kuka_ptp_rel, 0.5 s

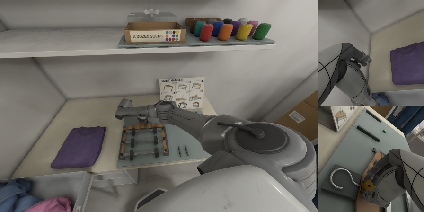R joints 57 14 -71 51 58 -107 172, 645 -177 804, 0 0 -100, -56 -83 0, 20, tips 15 31 134, 26 68 136, 7 67 135, -11 47 61. L joints 1 76 13 136 65 -82 42, 496 450 1171, 0 0 -100, -100 0 0, 104, tips 9 10 133, 25 -112 135, 6 -113 135, -11 -113 131. Torso joints 836. Base. Head -29 46. Camera 127 -36 1536, 61 -34 -72, -48 -88 0

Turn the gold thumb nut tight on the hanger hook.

R: PTP_REL {A1 -0.68, A2 5.21, A3 -6.67, A4 12.65, A5 -4.60, A6 2.64, A7 -8.72}
R: GRIP(29.1)
R: SET_thumb({thumb_x -0.8, thumb_y -8.9, thumb_z 1.0})
R: SET_index({index_x 0.7, index_y 8.1, index_z 0.2})
R: SET_middle({middle_x 0.0, middle_y 8.4, middle_z 0.3})
R: SET_ring({ring_x 0.0, ring_y -0.5, ring_z 1.5})
L: PTP_REL {A1 0.13, A2 0.06, A3 -0.10, A4 -0.02, A5 0.04, A6 -0.03, A7 0.06}
